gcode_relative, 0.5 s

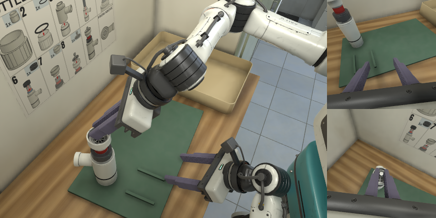R 594 -43 234, 63 6 -78, 9 -100 0, 14. L 402 -79 67, 71 -30 -64, -39 -92 0, 70. Base. Camera 423 278 711, 7 -65 -75, -98 -18 7

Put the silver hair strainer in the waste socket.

T1 G91 G1 X-3.6 Y-0.4 Z10.9 A0.0 B0.0 C0.0 S30.4
